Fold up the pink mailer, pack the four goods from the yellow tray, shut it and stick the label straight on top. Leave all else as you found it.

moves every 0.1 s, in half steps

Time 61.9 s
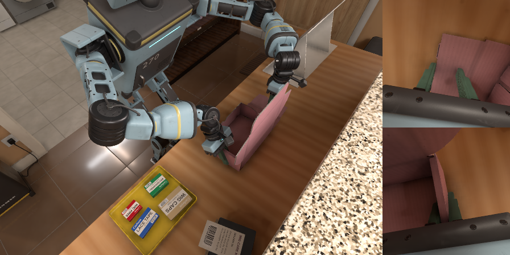C554 R520697354535588469436499423009e437616341 L577699426494600493435490424041e569636504

L491496488
L491492488
L490484490
L489474489
L482464481
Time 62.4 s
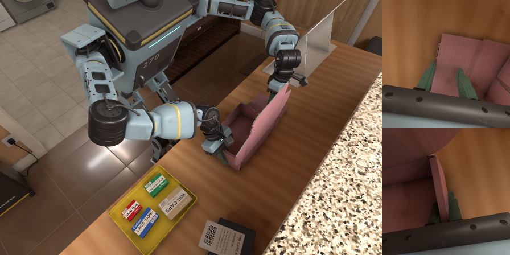C554 R520697354535588469436499424009e437616341 L576696425493600493435490425042e569634504

L475458473496500505500
L466462462495500506500
L460468454494502505500e498484473
L452480448494502505507
L448494443
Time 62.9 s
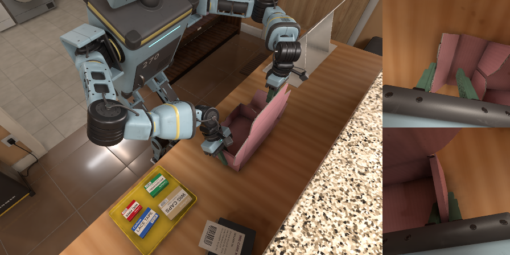C554 R519697354535588469435499424009e437616341 L571684418494599492436489424042e569629499

L454510452
L470518470497502508500
L494504495
L512484517499500504485
L534482538500500500500
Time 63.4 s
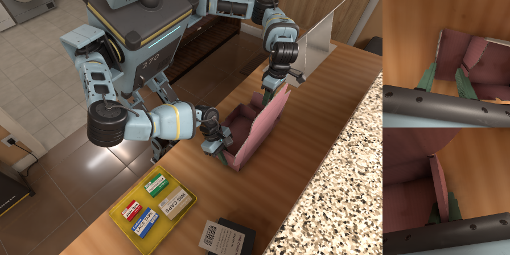C554 R519697354535588469435499424009e437616341 L566680413491599490435487425039e568628495

L555494557502500497471
L561512565505500496500
L560522563505500496489
L550538553505500496500
L538556539
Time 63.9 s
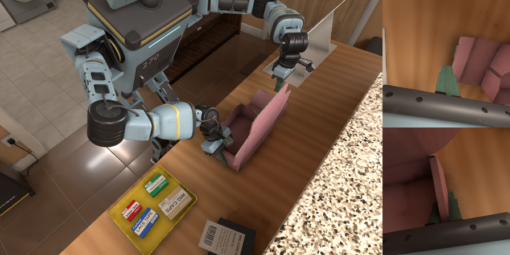C554 R519697354535588469435499424009e437616341 L579682429494600494435491425000e570628508

L518574516501500498500
L503580500
L498552493
L500518497
L501502498
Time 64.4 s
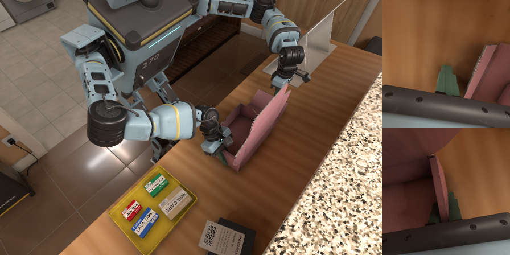C554 R519697354535588469435499424009e437616341 L582697432495600495434492425000e570634509

hold
L499500494
L483496479496498505500e500494493
L466492462490498510500
L458496453485500513500
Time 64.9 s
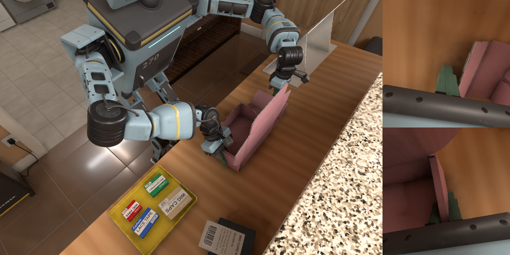C554 R519697354535588469435499424009e437616341 L579696429493599492435489424000e570634508

L458502450482500517500
L461504452482500517500
L467502457483500515500
L481486473
L491472485
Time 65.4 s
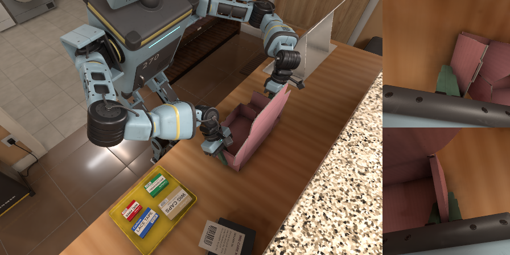C554 R519697354535588469435499424009e437616341 L569696418480595478438470427000e569638505

L489462484502500497500
L486462482508500493500
L483460477513502490500
L479462474515502487512
L476462472515500487500
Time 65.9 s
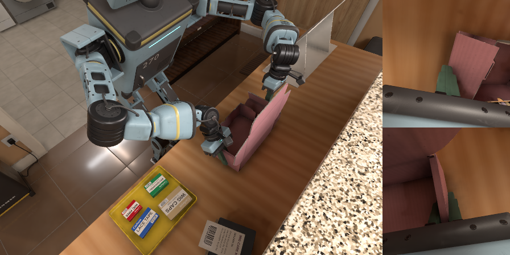C554 R519697354535588469435499424009e437616341 L565684413487598486436481426000e569631497

L475466471514500488533
L471472465
L468478463504500498528
L468488460500500500500
L469500458497500500519
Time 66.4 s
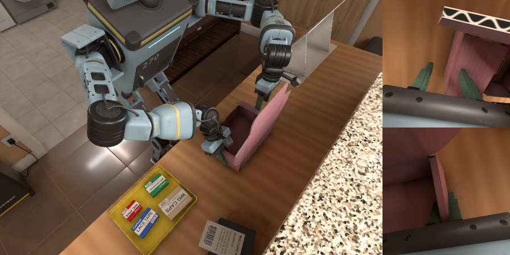C554 R519697354535588469436499424009e437616341 L558677405493599492436489424053e565626484

L472518461492500497500
L478530466489498489497
L491540475487498480500
L501548486488496473492
L510550493486496469500e503508510
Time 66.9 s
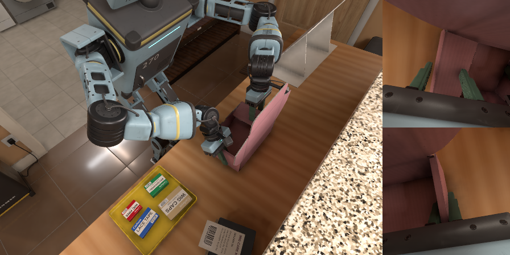C554 R519697354535588469436499424009e437616341 L552684396507598482435491424054e564629481

L515546497483498467490
L517540498484498468500
L517538501488498470493
L516526499488498476500
L514520501491498483488
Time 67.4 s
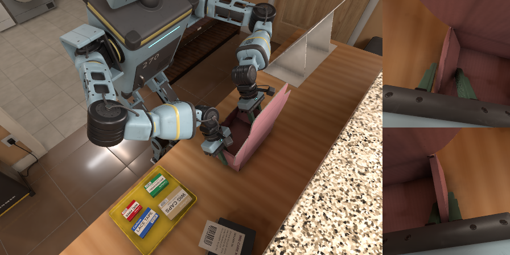C554 R519697354535588469436499424009e437616341 L555693396532590470435498424038e564632483

L516512505496500489500
L521504509501500496490
L518500509503498500484
L515494504501498498490
L508492499501498498493
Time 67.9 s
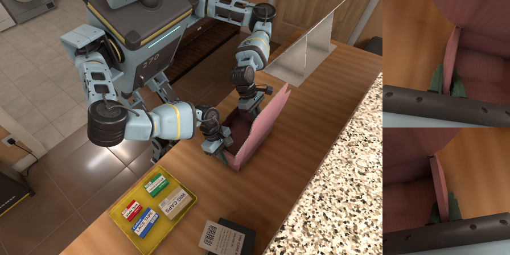C554 R519697354535588469436499424009e437616341 L557695397537587467434499424014e565633485

L507490498
hold
hold
hold
hold
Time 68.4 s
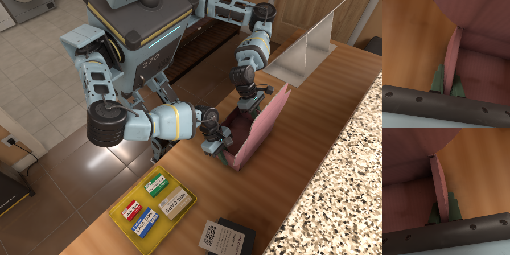C554 R519697354536588469436499424009e436616341 L557694397538587468435500424010e565632484

L507498498
L507502500
L507508500
L507514500
L506522499
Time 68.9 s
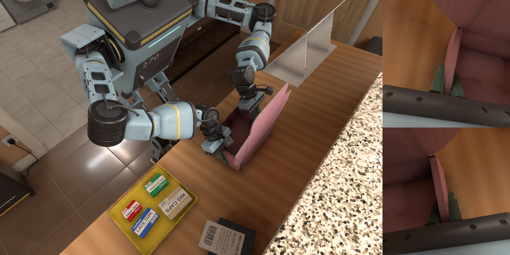C554 R520697354535588469435499424009e437616341 L557695398538587468435500424009e565633485

L506536499500500500500
L506544499
L504550501
L504550501
hold
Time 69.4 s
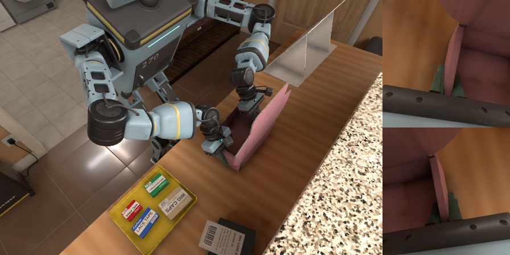C554 R520697354535588469435499424009e437616341 L557696398538587468435500424010e564634485

L506544499
hold
hold
hold
L507548498
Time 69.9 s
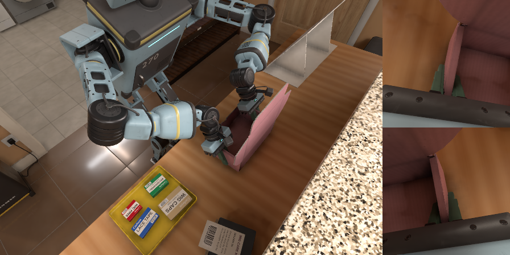C554 R519697354535588469435499424009e437616341 L557697398537587468435500424009e564634484

L507550498
hold
L507552498
hold
hold
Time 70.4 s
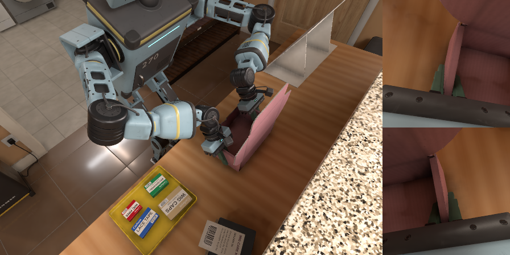C554 R519697354535588469435499424009e437616341 L557697398537587468435500424009e564634484

R498504499491498498517 L507516498498500499516
R498486499 L507488498
R500482497 L508482496
R500484500496500499500 L501480498497500498500
R497456500510502510500 L498458503507500510500
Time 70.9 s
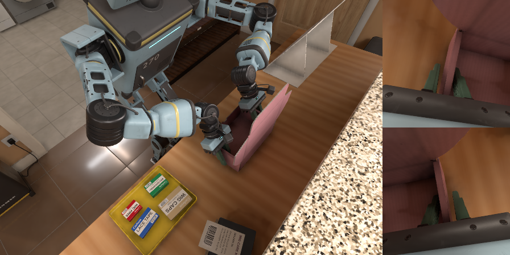C554 R519693354534588467435497424026e436614341 L558693398536588469435500424025e565632485

R497418500521500521505 L496424505519500522500
R488400499526492528500e486442505 L495406506522498530500e499466492
R471410495527480531521e479454501 L494408511521492531503e495450484
R444444477518456526500e447480487 L503416520514472534500
R418478459508434519525e421500477 L511416529508450536505
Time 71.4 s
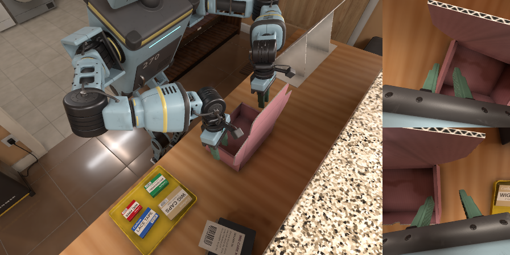C554 R513672351516598488450498413052e430603340 L558670400514598485444496418028e565619483

R405504450503424515500e410514476 L515434537503440535500
R405510447500420513513e411516482 L519438537501436531503
R411520442497420513500e421520488 L520444536501434531500
R416528435499422514500e430524492 L524448534500434533500
R424532429499426512500e445522496 L533448526498434532500
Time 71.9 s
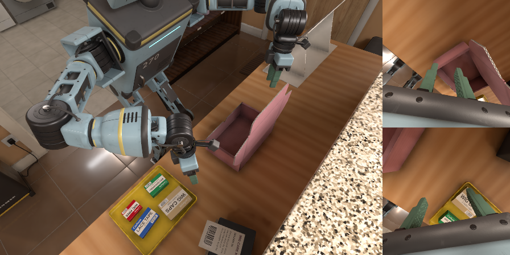C554 R486676334508600499528497404079e407608336 L564652410489598487510488401034e567615491

R429542428499430512500e457524497 L545458517500434530500
R432542425499432512500e464524498 L562460505500434530500
R438540430499438512500e476518499 L576466493500434530500
R460528457500462507500 L584472486501434531500
R487508485499486502500 L582474485500440530500
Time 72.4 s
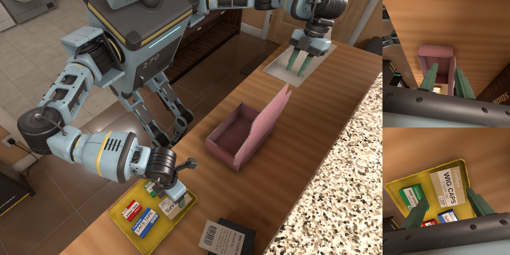C554 R471685318500600500570500428079e398613335 L583641410473593474568499427034e567612492

L549486492499464517500
R502500501 L517498498499486504500
hold
L500502500
hold
hold
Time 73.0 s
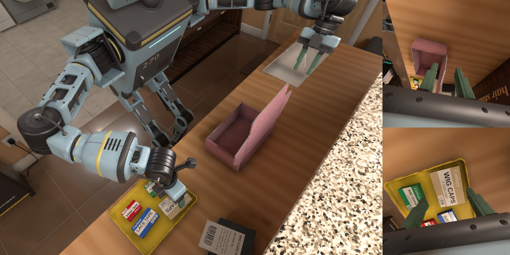C554 R472685318500600500570500429079e398613335 L587640409472591470576502435034e567612490

hold
R499498502
hold
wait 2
R501510498500500500487
R501522496500498500473
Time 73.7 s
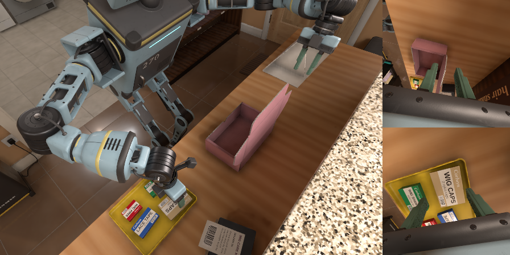C554 R472685318500600500570500429071e398613335 L587640409472591470576502435034e567612490

R501526496
R501526496500500500481 L500500500
R502524494
R499526494
R501528496
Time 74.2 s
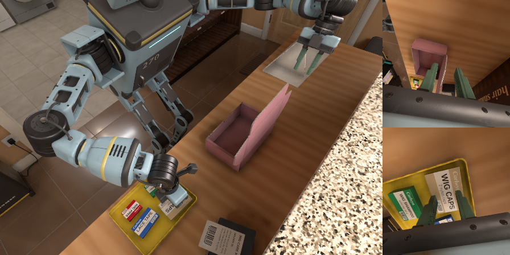C554 R472691317500600500570500429038e400616335 L587640409472591470576502435034e567612490

R501528498
R500520500
R499512502
R495512504
R491512508 L501502498
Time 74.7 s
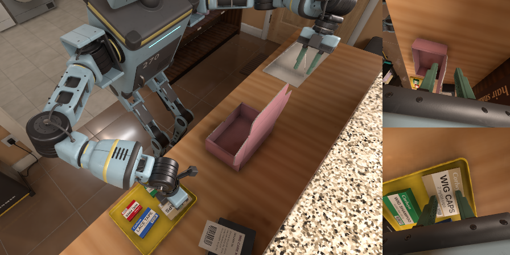C554 R472695316500600500570500429037e400618335 L587640410472591470576502435034e567612490

R487512513
R486510512
R490502507
R496490502500500500516
R500484500
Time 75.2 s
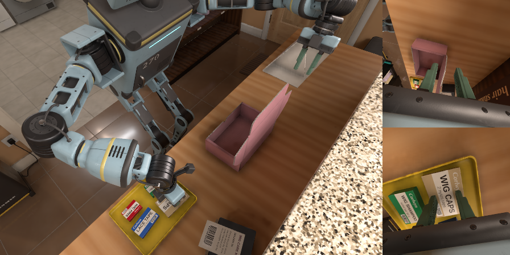C554 R470694319500600500570500429040e397618335 L587641409472591470576502435034e567612490

R501482498500500500530e499484502
R501486498e503490500
R504488498500500500519e503494500
R501490498
R502484497
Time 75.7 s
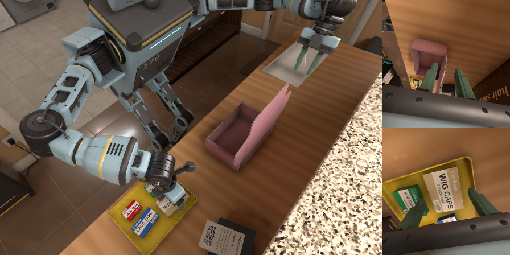C554 R470690318500600500571500429086e397615335 L587640409472591470576502435034e567612490

R500494500
hold
hold
hold
R498512503500500500496
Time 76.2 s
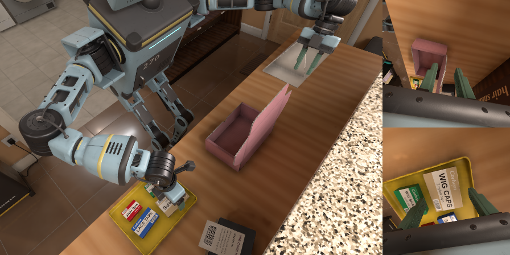C554 R470690318500600500570500429086e397615335 L587640410472591470576502435034e567612490

R498524503
R497530500
R500530500
R500526500
R500518500
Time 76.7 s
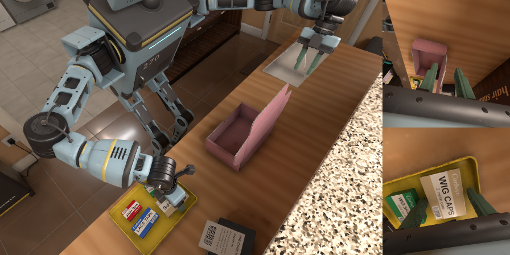C554 R470697319500600500570500429082e398618335 L587640410472591470576502435034e567612490

R500510500
hold
hold
R500500500500500500496
hold
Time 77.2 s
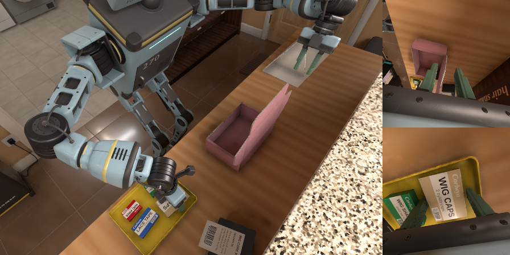C554 R470698319500600500571500429078e398618335 L587640410472591470576502435034e567612490

R500500500500500500496
hold
R500500500500500500496
hold
R500500500500500500496
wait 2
R500500500500500500496
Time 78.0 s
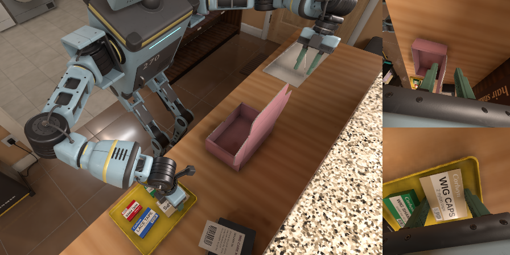C554 R470698319500600500571500429069e398618335 L587640410472591470576502435034e567612490

hold
R500500500500500500506
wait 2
R500482500
R500460500
R503430502500502500500e493470502
R507410510500508500500e492464504
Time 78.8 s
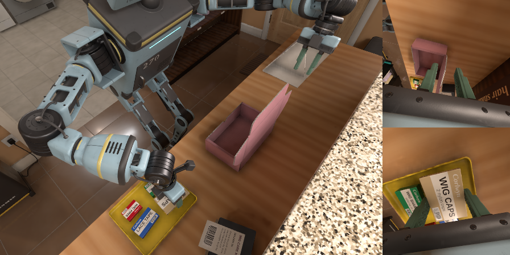C554 R470687319500600500569500428068e397615335 L587640409472591470576502435034e567612490

R528418532500534500500e510468503
R550442556502560501500e534470501
R565456570500572500500e554470501
R570464574500576500500
R572476573500568500500
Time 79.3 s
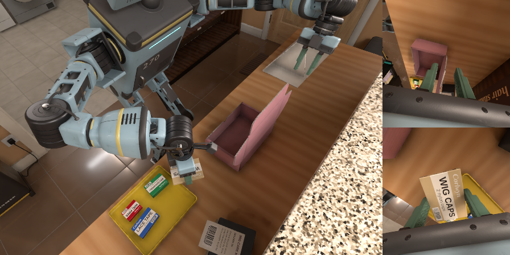C554 R485673335499600500519500402068e407607336 L587641410472591470576502435034e567612490

R578482573501558498500
R581490572501552498500e585480515
R582492571501546498500e584482519
R580494569500540500500e589486525
R582498571500538500500e588494530
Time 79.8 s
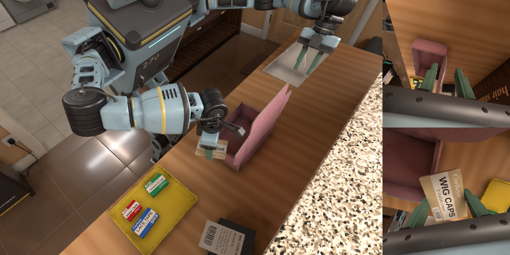C554 R507670355499600500475500403068e430602340 L587641410472591470576502435034e567612490

R584496567500534500500e588492537
R584498567501532498500e587498541
R584500567500530497500e585498547
R583502569498530499500e584502555
R582504568500530500500e582506561
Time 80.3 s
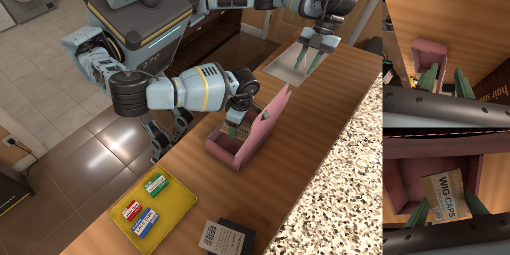C554 R530670374499600500447499415068e454602353 L587640409472591470576502435034e567612490

R577516564501528498500
R565538550500524497500
R548568537500516500500
R524592518500508500500
R508598503e515550509
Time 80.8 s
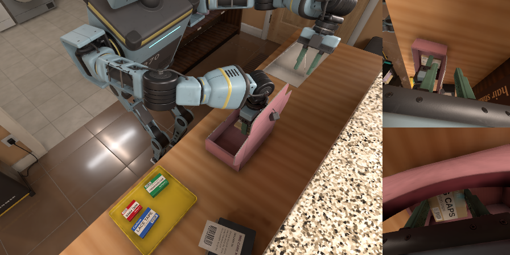C554 R543684384499600500434499425068e470612366 L587641410472591470576502435034e567612490

R500576497
R498548499
R498526499
R498516499500500500514
R500506500
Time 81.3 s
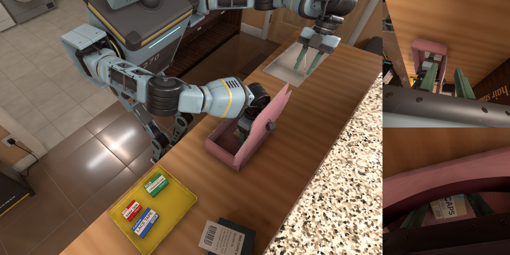C554 R543697384500600500434500425082e471619366 L587640410472591470576502435034e567612490

R500504500
hold
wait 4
R498498499
hold
hold
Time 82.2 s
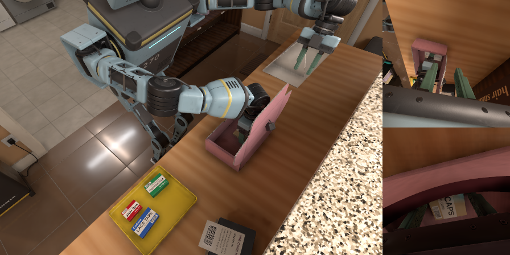C554 R542697384500600500434500425082e471619366 L587640410472591470576502435034e567612490

hold
R500454500
R499410502e489444494
R491394498500498500500e485436491
R478404493500492500497e473442479
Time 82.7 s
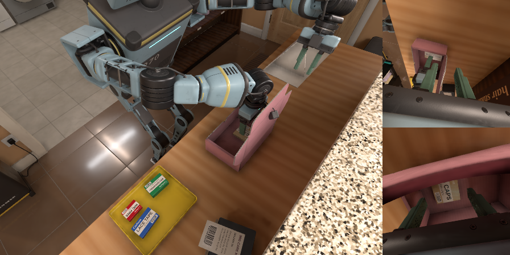C554 R541679384500600500435500424082e469610365 L587640410472591470576502435034e567612490

R450432477500482500500e450452459
R422460463500472500496
R406484458502468501500
R403492458502466501500
R403500458500466500500e410490446
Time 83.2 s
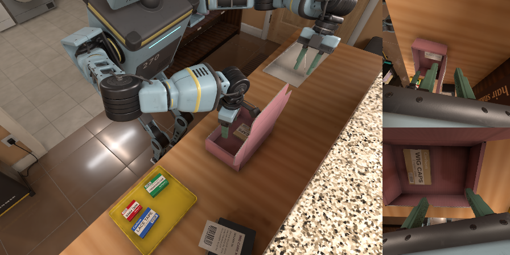C554 R519671374500600500458500409077e450602350 L587640409472591470576502435034e567612490

R403502456499466502495e408494452
R403504456500466503500e406500458
R403504456500466503500e402506463
R401506454502464501500e398506469
R404506451500462500496
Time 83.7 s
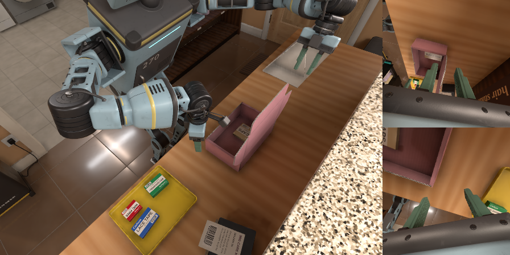C554 R495672362500600500487500401072e422602339 L587640410472591470576502435034e567612490

R407508451499462502500
R408514449499460502500
R410518443500454503500
R415522440500450503500e408526502
R423530433500446500500e415522508
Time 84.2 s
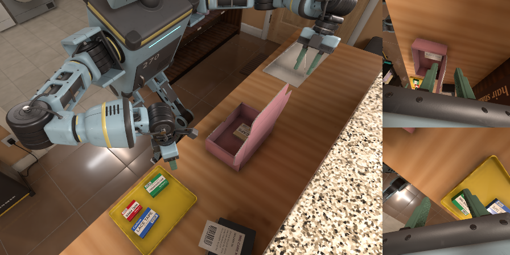C554 R468677346500600500533500405068e395608336 L587640409472591470576502435034e567612490

R430536431500442500500
R432540428499440502500
R438538432499444502500
R462524458500464500500
hold
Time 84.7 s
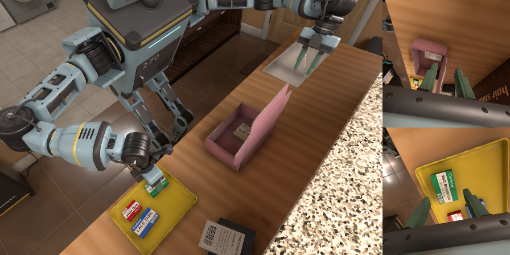C554 R454685330500600501570500428068e378615339 L587640409472591470576502435034e567612490

hold
hold
hold
hold
R505530504500498500500
R510556507497496500500
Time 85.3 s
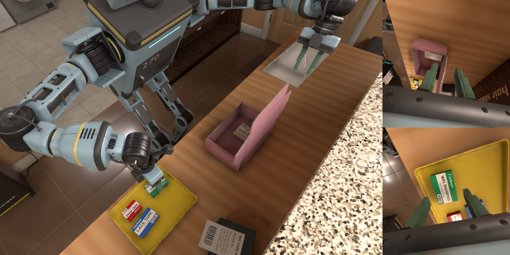C554 R454687331500600500570500429068e379616339 L587640410472591470576502435034e567612490

R508556506
R503540502
R500526500e507500498
R500518500
hold
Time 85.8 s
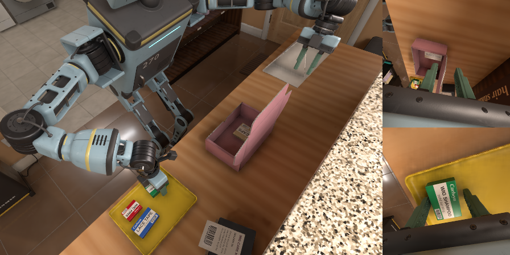C554 R455698332500600499571499429068e383617338 L587640410472591470576502435034e567612490

R499504502
hold
R500502500500500500496
hold
R500502500500500500496
R500502500500500500496
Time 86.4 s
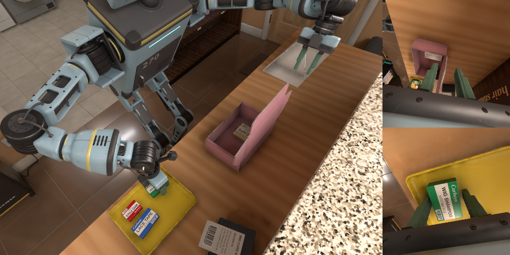C554 R455698332500600500571500430063e383617338 L587640410472591470576502435034e567612490

hold
R500502500500500500496
hold
R500502500500500500496
hold
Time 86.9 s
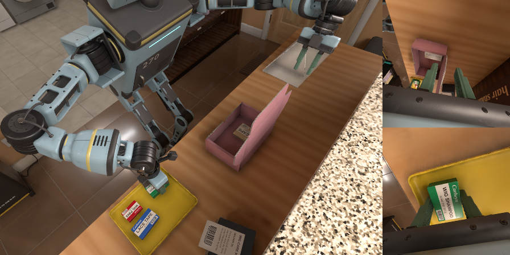C554 R455698332499600500571500430052e383617338 L587640410472591470576502435034e567612490

R498502499500500500496
L500500500
R498502499500500500496
hold
R500502500500500500496
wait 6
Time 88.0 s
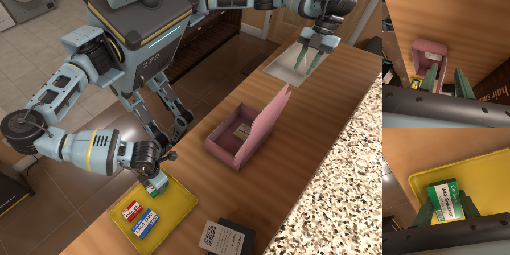C554 R455698332500600500571500430049e383617338 L587640410472591470576502435034e567612490

R500484500
R500462500
R502430501498502499500
R507410508500508500500
R528416532500532500500e516468499
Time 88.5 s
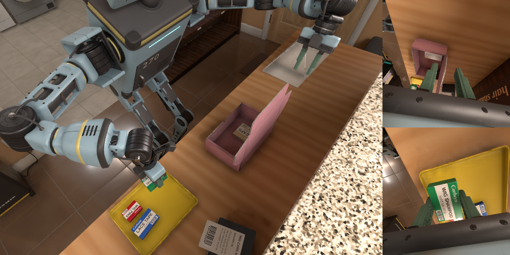C554 R456682333500600499567499425049e380615339 L587640410472591470576502435034e567612490

R551440555500558500500e545462491
R563456566500574500500
R572466570501578498500
R578476565503572500500
R587480557501566498500e595468498
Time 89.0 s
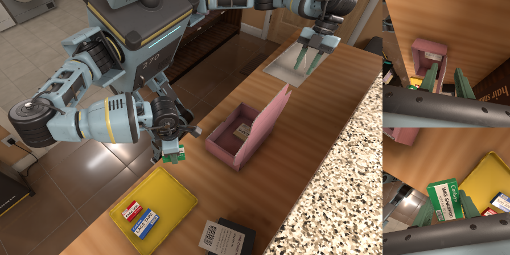C554 R475672351499600500507500400049e398606336 L587640410472591470576502435034e567612490

R595486548501560498500e605470505
R598490543501552498500e607476512
R600494537501546498500
R602496531498542499500
R602498528498540499500
